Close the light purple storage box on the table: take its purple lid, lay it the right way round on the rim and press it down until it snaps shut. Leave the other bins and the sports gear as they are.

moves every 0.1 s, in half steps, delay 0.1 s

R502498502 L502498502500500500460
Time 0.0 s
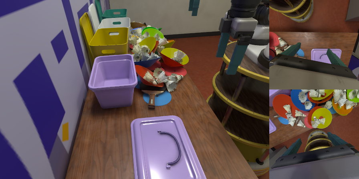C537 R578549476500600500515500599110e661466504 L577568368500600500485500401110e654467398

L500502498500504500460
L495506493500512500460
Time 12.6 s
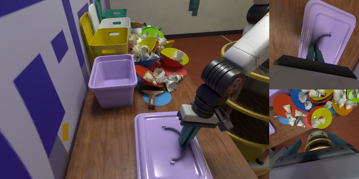C537 R578549476500600500515500599110e661466504 L540620332478598500403478497009e623507361

L499398504
L499396504500498502500
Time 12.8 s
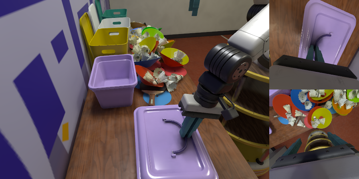C537 R578549476500600500515500599110e661466504 L539610332478597500403478497009e625502363

L499396506
L496400510500498500500
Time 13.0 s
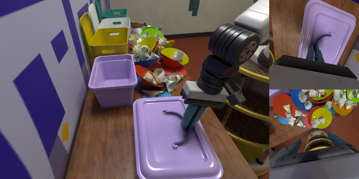C537 R578549476500600500515500599110e661466504 L539599332477597499403477496009e628497365

L485412530
L473430554
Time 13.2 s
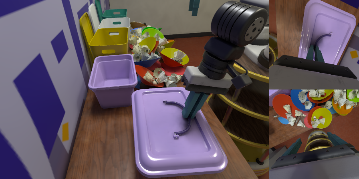C537 R579549476500600500515500599110e661466504 L538588333478597499403478495009e630494368

L463460573
L455484584500498502500
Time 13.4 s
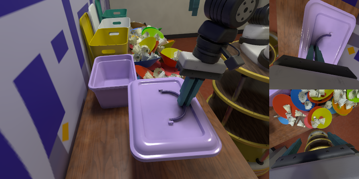C537 R578549476500600500515500599110e661466504 L534582340478598499403478496009e629491371

L452496589
L452496589
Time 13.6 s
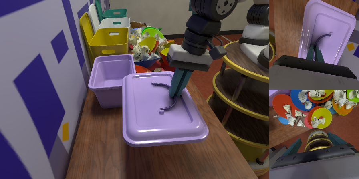C537 R578549476500600500515500599110e661466504 L529581350478598499403478495009e626491375

L452496589
L452496589
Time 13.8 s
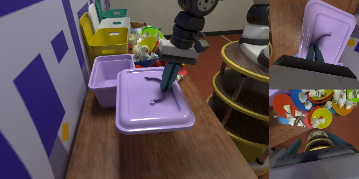C537 R578549476500600500515500599110e661466504 L524581359478598499403478495009e623491379

L452498589500498502500
L452496589
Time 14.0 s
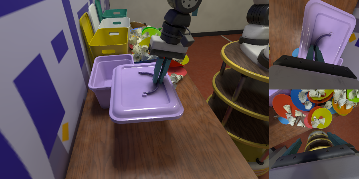C537 R578549476500600500515500599110e661466504 L518581369478598499403478494009e619492383

L452496589
L453496587
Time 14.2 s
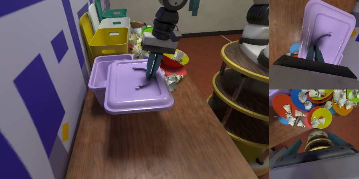C537 R578549476500600500515500599110e661466504 L512581379478597498403478493009e615494388

L452496589
L452496589
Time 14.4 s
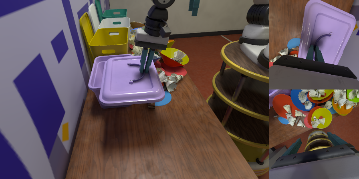C537 R578549476500600500515500599110e661466504 L507581388478597498403478494009e610496392

L452498589500498502500
L453498587
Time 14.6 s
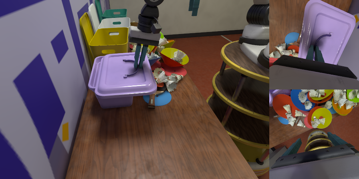C537 R578549476500600500515500599110e661466504 L501581398478598498403478493009e605500397

L455504586
L458512580
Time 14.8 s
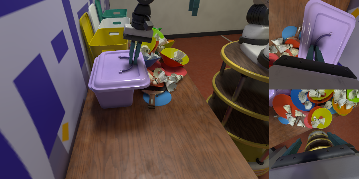C537 R578549476500600500515500599110e661466504 L496582408478597498403478492009e600504403

L464516567
L473516552
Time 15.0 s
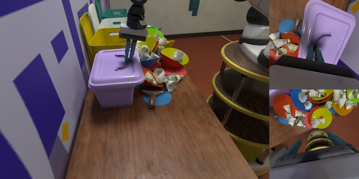C537 R578549476500600500515500599110e661466504 L491584416478598498403478493009e596510409

L482512535
L490508523
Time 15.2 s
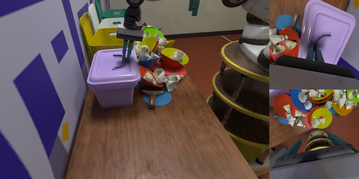C537 R578549476500600500515500599110e661466504 L488586421478598498403478493009e592515413

L496502510
L501498504
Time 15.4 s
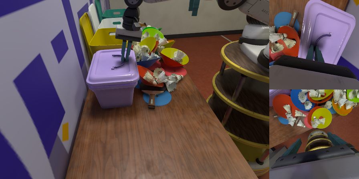C537 R578549476500600500515500599110e661466504 L487587423478597498403478493009e591518415

hold
hold
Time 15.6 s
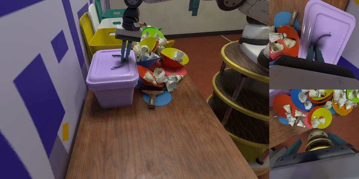C537 R579549476500600500515500599110e661466504 L487587423478597498403477493009e591518416

L501502506
L498506510
L499510508
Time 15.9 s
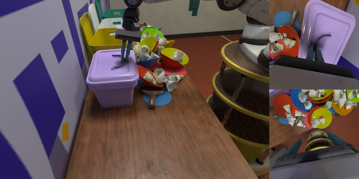C537 R579549476500600500515500599110e661466504 L487587424478597498403477493009e590518416

L501512506
L504514503
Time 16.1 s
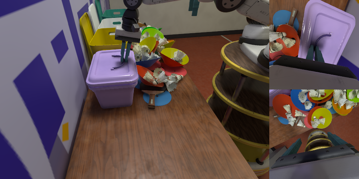C537 R578549476500600500515500599110e661466504 L486589425478597498403477493009e590520417

L502512502
L502510500
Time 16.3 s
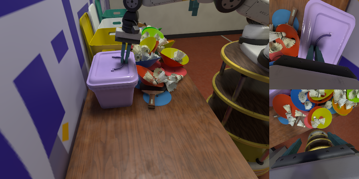C537 R578549476500600500515500599110e661466504 L486591425478597498403478493009e590520417

L504512501
hold
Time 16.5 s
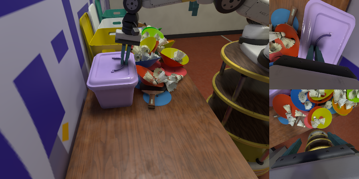C537 R578549476500600500515500599110e661466504 L486592425478597498403478493009e589520416

hold
hold
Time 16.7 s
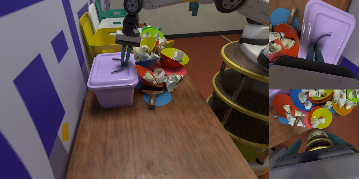C537 R579549476500600500515500599110e661466504 L486593425477597498403477493009e590520416

L502500500
L502504500
L502510500
L504516501
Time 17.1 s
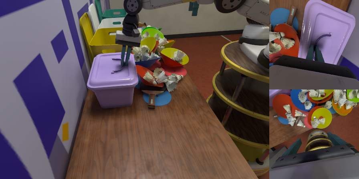C537 R579549476500600500515500599110e661466504 L486593425477597498403477493009e590520416

L504522501
L504526501
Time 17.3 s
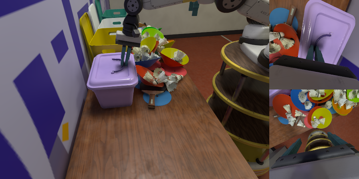C537 R579549476500600500515500599110e661466504 L486593425476597498403476493009e590520416

L506532501
L506538501
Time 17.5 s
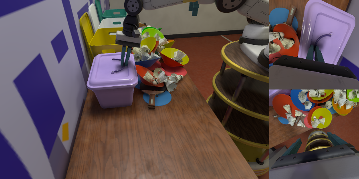C537 R579548476500600500515500599110e661466504 L486594425476597498403476493009e590520416

L506542501
L506548501
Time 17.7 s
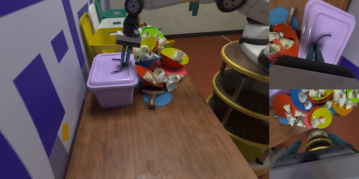C537 R579548476500600500515500599110e661466504 L486594425476597498403475493009e590520416

L506550501
L506552501
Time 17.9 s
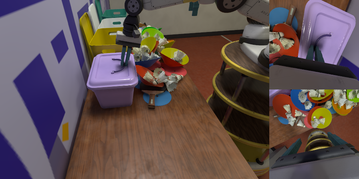C537 R579548476500600500515500599110e661466503 L486594425475597498403475493009e590520416

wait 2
L506554501
L506558501
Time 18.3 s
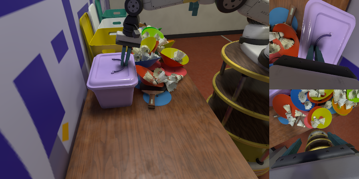C537 R579549476500600500515500599110e661466503 L486594425475597498403475493009e589520416

L506560501
L506562501
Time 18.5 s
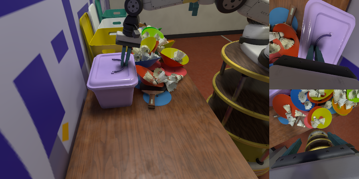C537 R579548476500600500515500599110e661466503 L486594425476597498403476493009e589521416

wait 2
L506554501
L506546501
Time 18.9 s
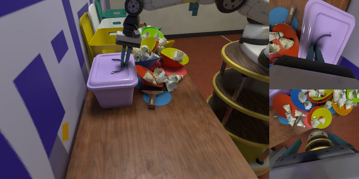C537 R579548476500600500515500599110e661466503 L486594425475597498403475493009e589521416

L506528501
L506512501
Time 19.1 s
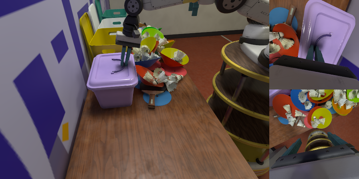C537 R578549476500600500515500599110e661466503 L486594425476597498403476492009e589521416

L506502501
L506496501
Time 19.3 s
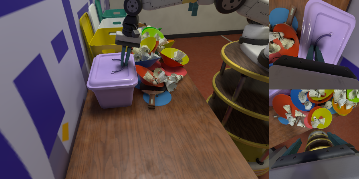C537 R578549476500600500515500599110e661466503 L486594425477597498403477492009e589521416

L506496501
L506496501
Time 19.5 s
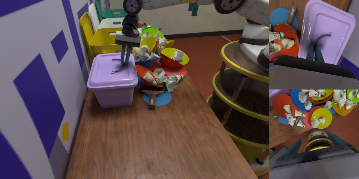C537 R578549476500600500515500599110e661466504 L486594425478597498403477493009e589521416

hold
hold
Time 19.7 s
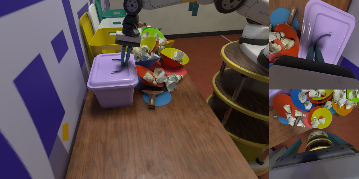C537 R578549476500600500515500599110e661466504 L486593425477597498403477493009e589520416

L502498500500500500510
L502498500500500500504
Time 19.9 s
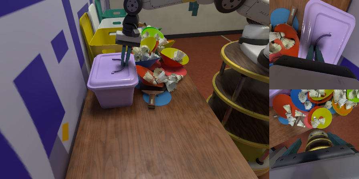C537 R578549476500600500515500599110e661466504 L486593425477597498403477493009e590520416

hold
hold
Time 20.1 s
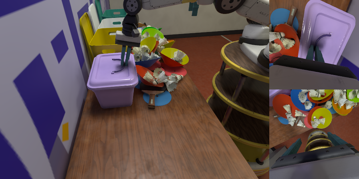C537 R578549476500600500515500599110e661466504 L486593425478597498403477493012e589521416

L504500501500500502500
L502498500500500514500
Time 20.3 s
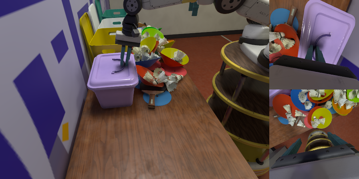C537 R578549476500600500515500599110e661466504 L486593425477597498403477493013e589521416

L502494500498500524500
L506484501499500518500
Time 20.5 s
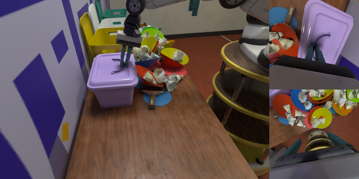C537 R578549476500600500515500599110e661466504 L486593425471596498405471493013e591516415

L510472502
L516450501
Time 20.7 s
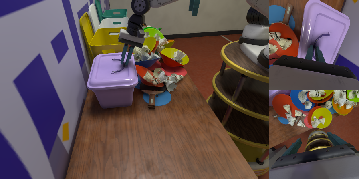C537 R579549476500600500515500599110e661466504 L486591425466594497406466493013e595510414

L526432500500500500540
L543426499500500500540
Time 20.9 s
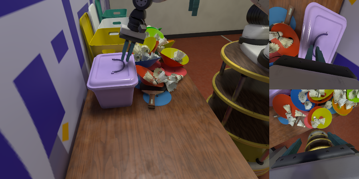C537 R578549476500600500515500599110e661466504 L488585425465594498406465493013e597506413

L555432499500500500540
L547450500500500500540
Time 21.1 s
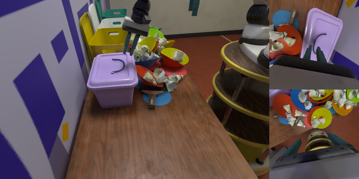C537 R578549476500600500515500599110e661466504 L493577425465594498407465493032e602500412

L530468501500500498528
L516486501
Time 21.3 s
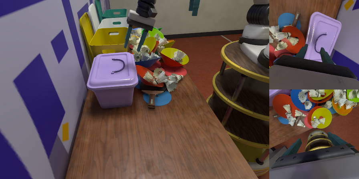C537 R579548476500600500515500599110e661466504 L498573425465594498407465493053e607494412

hold
hold
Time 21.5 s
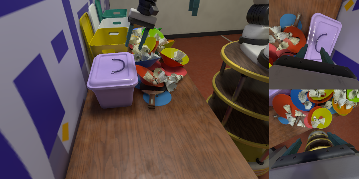C537 R578549476500600500515500599110e661466504 L499572425466594498406466493063e608493411

hold
hold
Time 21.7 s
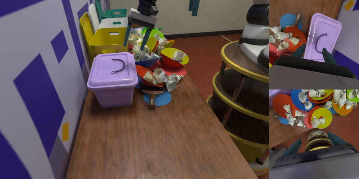C537 R578549476500600500515500599110e661466504 L499572425466594498406466493071e608493411

hold
hold
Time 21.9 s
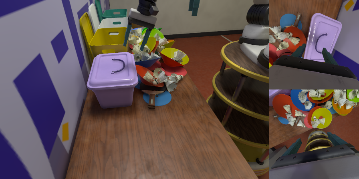C537 R578549476500600500515500599110e661466504 L499572425466594498406466493071e608493411

hold
hold
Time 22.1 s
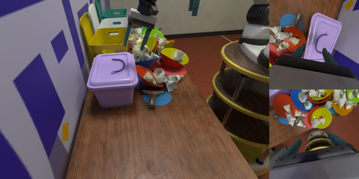C537 R578549476500600500515500599110e661466504 L499572425466594498406466493071e608493411

hold
hold
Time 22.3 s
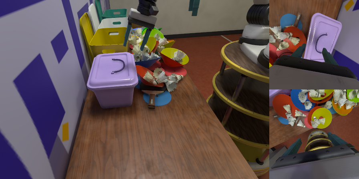C537 R578549476500600500515500599110e661466504 L499572425466594498406466493071e608493411

done
